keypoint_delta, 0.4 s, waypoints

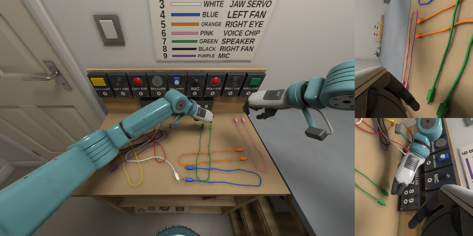R 266 302 310, 25 91 33, -80 0 60, 11, tips 15 29 124, 15 66 126, 6 43 74. L 123 435 409, 16 81 56, -96 -1 28, 11, tips 16 -28 124, 15 -65 125, 7 -43 74. Base. Head 0 46. Camera 494, 0 72 70, 100 0 0

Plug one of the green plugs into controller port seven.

R506498501494499506500499499t500500500i500501500m500500500 L506549498500496504492496508t500501500i500500500m500500500 B500500500 E501500
